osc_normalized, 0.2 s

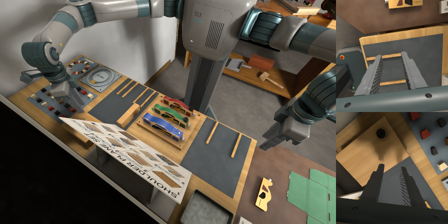R 711 -314 110, -1 1 -100, -70 -71 0, 34. L 492 406 170, 0 0 -100, 100 -2 0, 40. Base. Camera 870 210 649, -51 -28 -81, -51 86 3

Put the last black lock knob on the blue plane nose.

[0.205, -0.072, -0.040, 0.002, -0.004, 0.248, 0.47, 0.000, 0.000, 0.000, 0.000, 0.000, 0.000, 0.38, 0.000, 0.000, 0.000]
